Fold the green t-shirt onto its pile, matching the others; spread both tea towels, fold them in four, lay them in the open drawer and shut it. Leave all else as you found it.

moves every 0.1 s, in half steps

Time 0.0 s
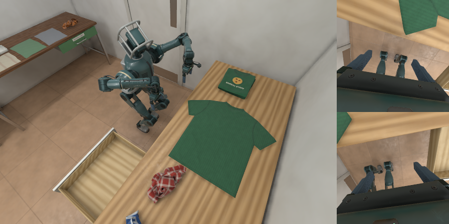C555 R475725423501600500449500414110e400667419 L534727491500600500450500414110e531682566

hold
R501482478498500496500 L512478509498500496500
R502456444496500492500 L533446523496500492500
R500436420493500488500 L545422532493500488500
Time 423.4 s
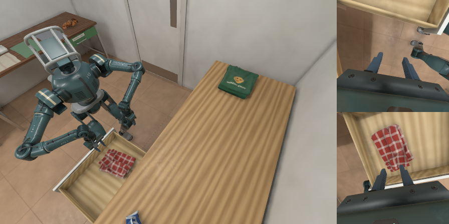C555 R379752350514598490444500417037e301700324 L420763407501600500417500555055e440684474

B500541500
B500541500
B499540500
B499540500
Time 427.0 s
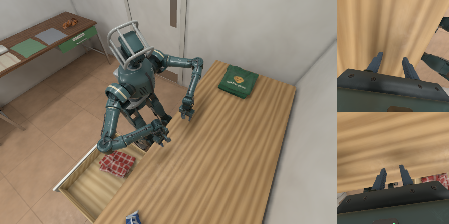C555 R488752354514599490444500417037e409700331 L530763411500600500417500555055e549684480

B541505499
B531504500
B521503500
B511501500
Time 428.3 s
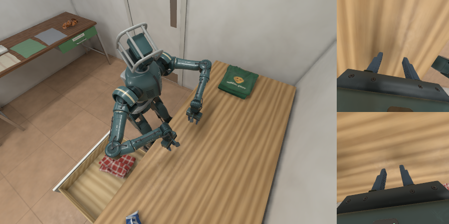C555 R498752346514598490442500418037e420699324 L541763405501600500417500555055e562684473

R437496425498518500500
R437496425498518500500
R439496425498518500500
R441496425496518500500
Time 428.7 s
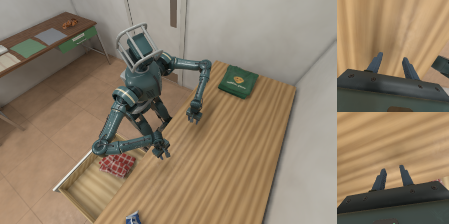C555 R485751330513598487432499427037e403696327 L541763405501600500417500556055e563684473

R439496425496518500500
R439496427498518500500
R439494427498518500500
R439494427498518500500
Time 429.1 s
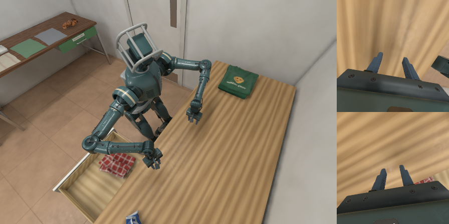C555 R472750315511598484423498436037e391692331 L541763405501600500417500555055e563684473

R439496425498518500500
R439496425498518500500
R439496427496516500500
R437496425496518500500
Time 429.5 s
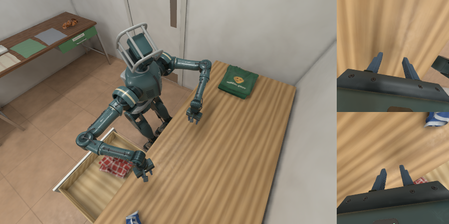C555 R459749299509598481416497446037e384689335 L541763405501600500417500555055e563684473

R439496425498518500500
R441496427498518500500
R439496425498518500500
R439494427498518500500
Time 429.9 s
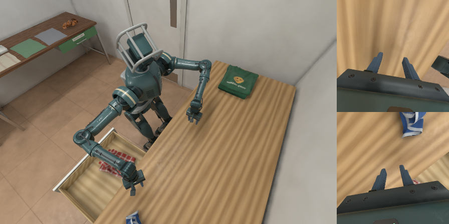C555 R447748283507597479410497458037e381687337 L541763405501600500417500555055e563684473

R439494427496518500500
R443496430496516500500
R462498456498510500500
R485500483
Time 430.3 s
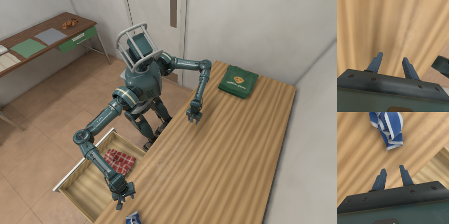C555 R436747270504597476405496468037e381687337 L541763405501600500417500556055e563684473

hold
hold
R512520489502502500497
R523542475506504500495
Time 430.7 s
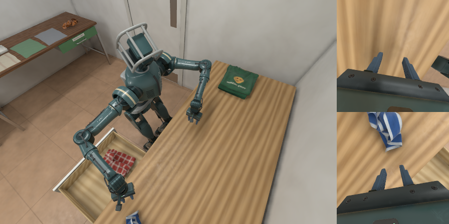C555 R436748269504597477405496468034e382688336 L540762405501600500417500556055e563684473

R529554469508504500500
R527552469506502498497
R525550469506502498500
R523548471506504500500e551520478
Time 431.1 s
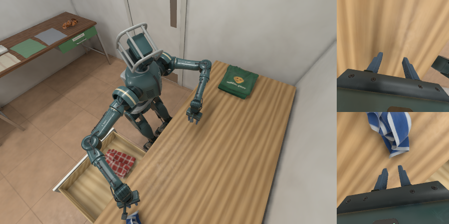C555 R442759263505598482405499470029e393694330 L540763405501600500417500556055e563684473

R517530481504502500500e533506487
Re512498495
hold
R498500502
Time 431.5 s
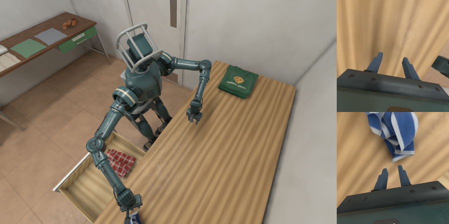C555 R444763260505598483404500471029e397695329 L541763405501600500417500556055e563685473

R500504500500500500497
R502512494
R505522488500500500497
R507528484
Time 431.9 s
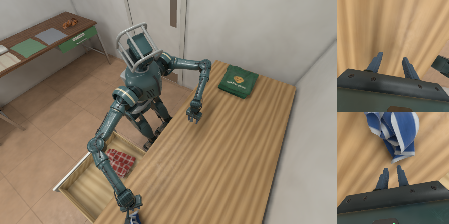C555 R444765259505598483404499471023e399696328 L541763405501600500417500556055e563684473

R507530486
R506530490
R504532494
R502532496
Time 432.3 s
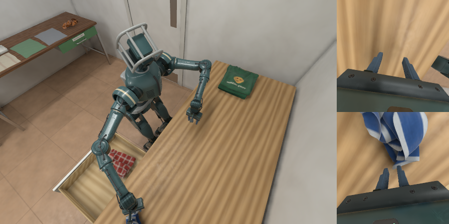C555 R446772257505598483404500471023e403698327 L541763405501600500417500556055e563684473

R500530496
R500518498
R500508500
hold
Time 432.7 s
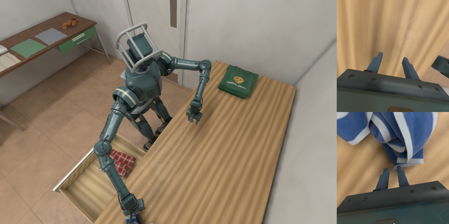C555 R445776256504598483404499471023e405700327 L541763405501600500417500555055e563685473

hold
hold
hold
hold
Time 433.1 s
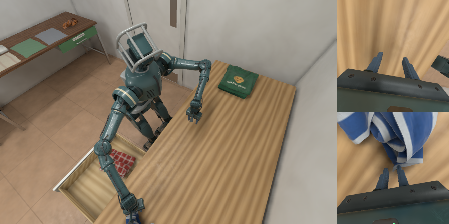C555 R445776256504598483404499471023e405700327 L541763405501600500417500555055e563685473

hold
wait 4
R500500500500500498492
hold
R500500500500500500500
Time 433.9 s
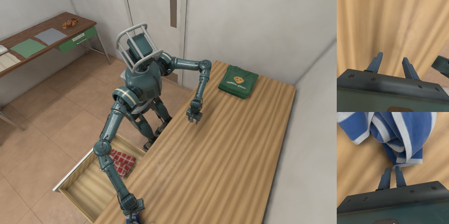C555 R445776256505598483404500471015e405700327 L541763405501600500417500556055e563685473

hold
hold
R500500500500500500492
R500500500500500500492
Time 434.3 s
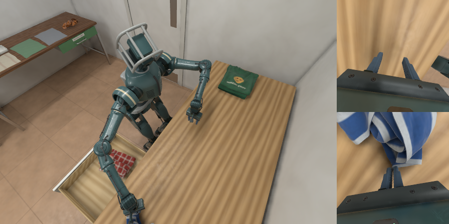C555 R445776256505598483404500471004e405700327 L541763405501600500417500556055e563685473

hold
R500500500500500500504
R500500500500500500495
hold
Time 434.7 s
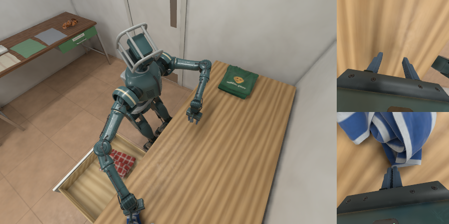C555 R445776256505598483404500471004e405700327 L541763405501600500417500556055e563685473

hold
hold
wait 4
R502484504
R502468508
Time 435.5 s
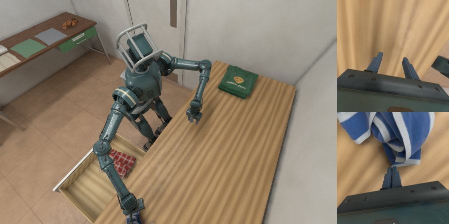C555 R446774257505598483404500471002e404700327 L541763405501600500417500556055e563685473

R502458510
R500460510
R502462510
R502462510
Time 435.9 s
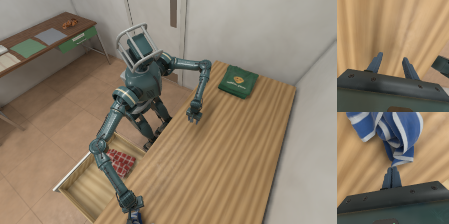C555 R446766259505598483404500471002e400697328 L541763405501600500417500555055e563685473

R503460512
R500462510
R500476506
hold
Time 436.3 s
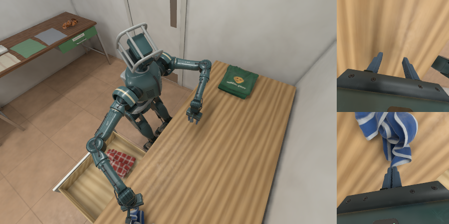C555 R446759261505598483404500471002e398694328 L541763405501600500417500556055e563685473

R500500500
hold
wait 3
R504466510494498498500 L506492506494498502500
R509434520490496496500 L510484510488496505500
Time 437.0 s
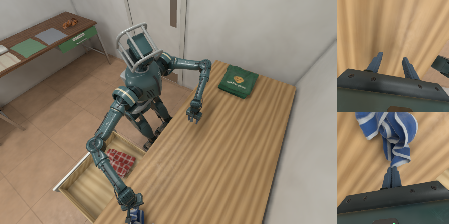C555 R447757261506598482405500470002e396694329 L541762405500600499417501555055e563684475

R509414524486494495500 L515480513484494505500
R511416522486494495500 L515480513484494505500
R511418522488496495500 L515480511484494505500
R513414523488494495500 L515478513484494505500
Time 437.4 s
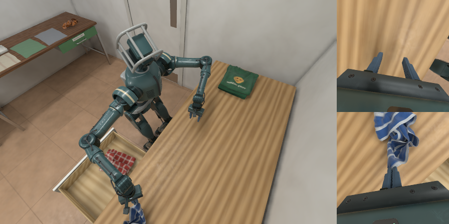C555 R449740266510596473406501467002e389690332 L544758408497599488414504551055e565684485

R511414524486494497500 L513480513484494505500
R511418524486494497500 L513480513484494505500
R511418524488496495500 L515480511484494505500
R511418524488494495500 L515478513484494505500
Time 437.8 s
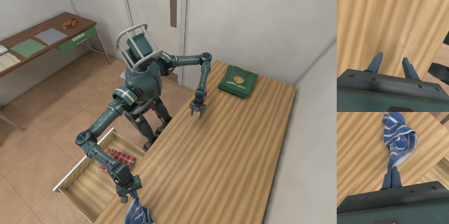C555 R451722271515592464407500463002e384688335 L547754411495597476412507547055e566684496

R511416522486494495500 L515480513484494505500
R513418523486494495500 L515480511484494505500
R525424531488494495500 L512484509484494505500
R536430536490490494500 L512488507486494505500
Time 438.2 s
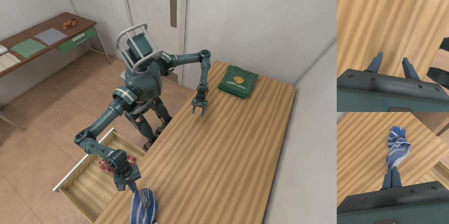C555 R454706276520588456409500459002e384687335 L550749413493593465410509542055e565685506

R542434540490490494500 L510492506486496505500e495502532
R542436540490490492500 L510492504486496505500
R542434542488490493500 L510492504486496507500
R542434542488490493500 L510492506486496507500
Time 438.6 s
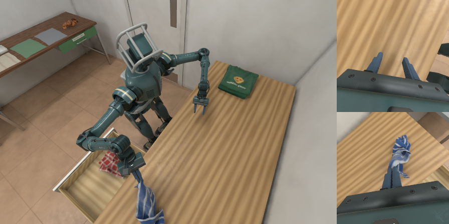C555 R463692285528583451412501452002e388687333 L552748414491589456408510538055e564686512

R542436540490490492500 L510490504484496505500
R542436540490488492500e531488487 L508490504484496505500
R542434540488488493500e533482487 L508492504486496507500
R540434540488490493500 L510492506486496507500
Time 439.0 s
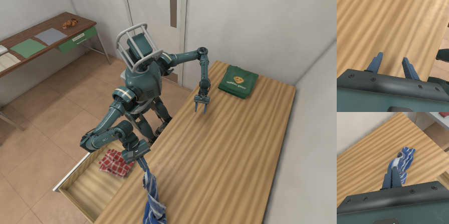C555 R472678294536577447416502445002e395684329 L553746415489584446407510534055e563688519

R542434540490490492500 L510492504486496507500
R542434542490490492500 L510490504486496507500
R542436542488490493500 L510490504486496505500
R540436542488490493500 L510492506484496505500
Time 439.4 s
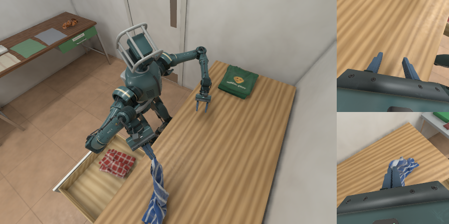C555 R480664303544570444420501440002e405680327 L556744416487577438405509531055e561690524

R540434540490490492500 L510492506484496505500
R544434540490490494500 L508490506486496505500
R556436542490488492500e550458500 L504492504486496507500
R566440541490488492500e546454504 L502494502484498507500
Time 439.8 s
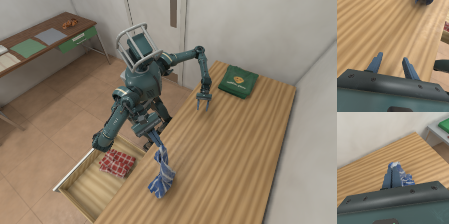C555 R490651311551564443425500434002e416673326 L557742417487570430404509527055e558692530

R570442541492488490500e550458506 L500494500484498507500
R572442541492486490500e556462508 L500496500484498507500
R572442541492486490500 L500496500484496509500
R570444541492486490500 L502494500484496509500
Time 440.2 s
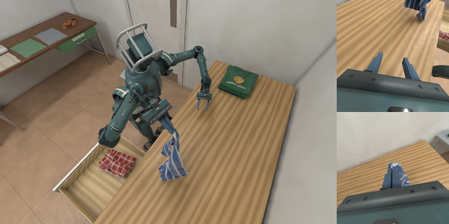C555 R504639320560557444431501427002e428664328 L557741417485561422403507524055e556694533

R570442541492486490500 L500494500484498507500
R570442541492488490500 L500496500484498507500
R570442541492488490500 L500496500484498507500
R572444543492488490500 L502494500484496507500
